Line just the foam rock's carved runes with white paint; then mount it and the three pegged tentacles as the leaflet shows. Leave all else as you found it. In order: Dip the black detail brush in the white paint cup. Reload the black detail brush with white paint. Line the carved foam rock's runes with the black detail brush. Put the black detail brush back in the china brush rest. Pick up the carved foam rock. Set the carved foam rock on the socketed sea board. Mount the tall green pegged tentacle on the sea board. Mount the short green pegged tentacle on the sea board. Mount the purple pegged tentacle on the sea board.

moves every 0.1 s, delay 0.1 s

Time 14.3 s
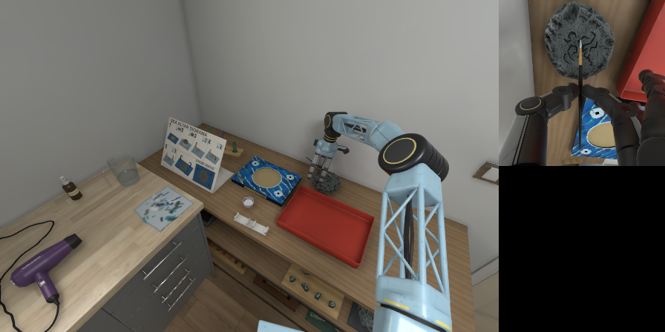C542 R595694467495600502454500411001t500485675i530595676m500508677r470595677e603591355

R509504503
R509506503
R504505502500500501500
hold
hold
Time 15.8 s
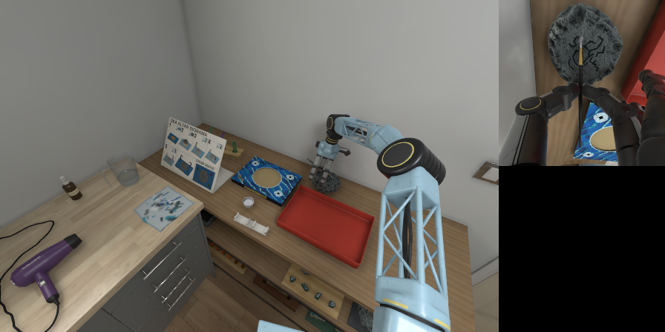C542 R597698469494600503454500411001t500485675i530595676m500509677r470595677e604595356

hold
hold
R499499499
R497499500
R496500500
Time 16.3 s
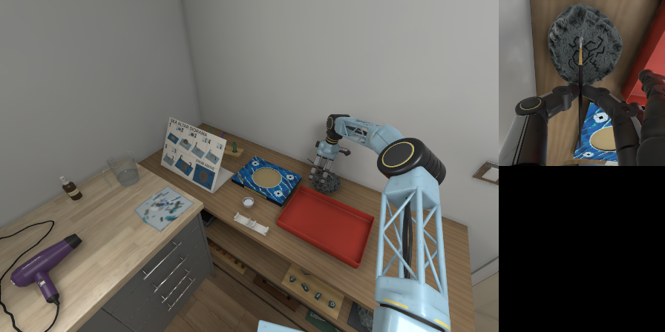C542 R597698469494600503454500411001t500485675i530595676m500509677r470595677e604595356

R496500500
R498500500
hold
R501497499
R501494498
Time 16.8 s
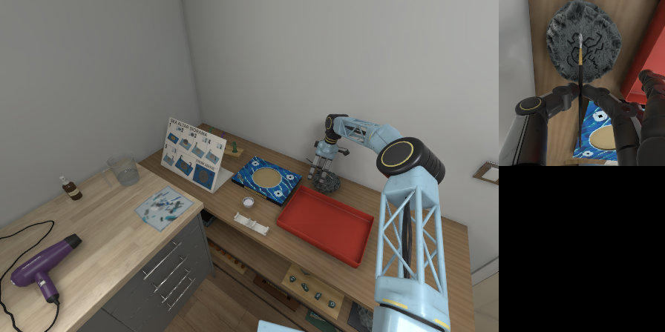C542 R596697469494600503454500411001t500485675i530595676m500509677r470595677e604595356

R493494496
R485499495
R486502497
R494503499
R499503501
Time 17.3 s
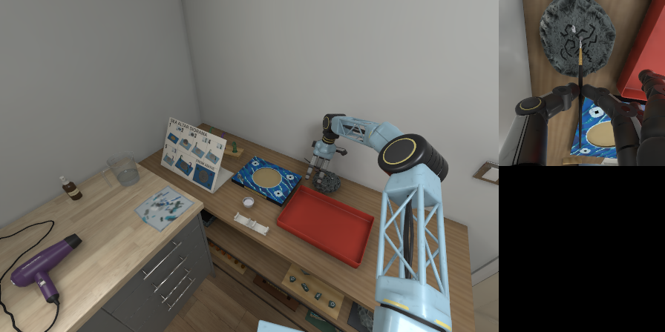C542 R592696467494600503454500411001t500485675i530595676m500509677r470595677e603591355

R499504501
hold
hold
R499500500
R497500501
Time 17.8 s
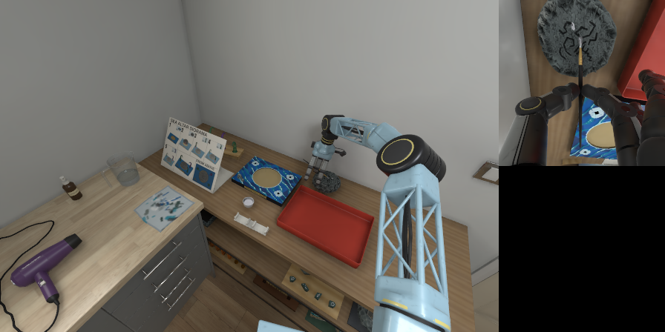C542 R591698468494600503454500411001t500485675i530595676m500509677r470595677e603592356

R496500502
R497500502
R497500501
R497500501
hold
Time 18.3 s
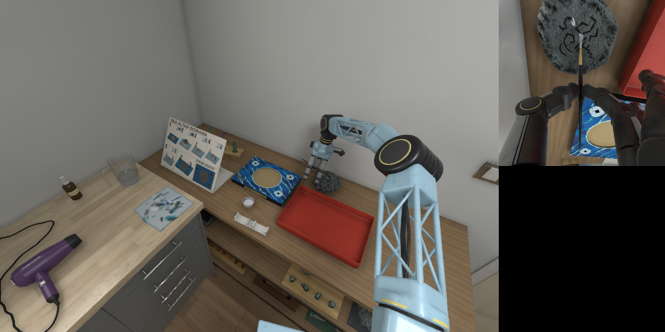C542 R590698468494600503454500411001t500485675i530595676m500509677r470595677e602593356

R500499500
R502496499
R502493499
R499495498
R497499497
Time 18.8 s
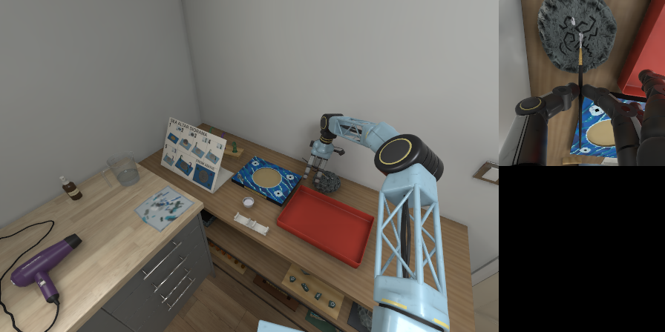C542 R590697469494600503454500411001t500485675i530595676m500509677r470595677e602592356

R497502497
R498502499
R498503500
R498504501
hold
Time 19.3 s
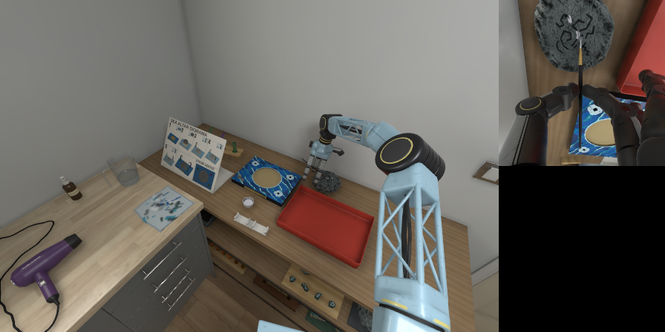C542 R589697468494600503454500411001t500485675i530595676m500509677r470595677e602591356

hold
R499500501
R498500503
R497500504
R497500503
